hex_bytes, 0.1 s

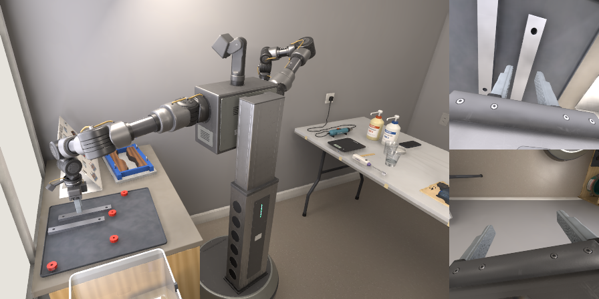R 268 569 1877, 0 100 0, -78 0 -62, 110. L -598 818 1023, 0 100 0, -41 0 91, 40. Base. Camera 869, 2 45 89, 100 -4 0

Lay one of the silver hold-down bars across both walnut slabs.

8008008008008008000008077FF862800800800A26800800800
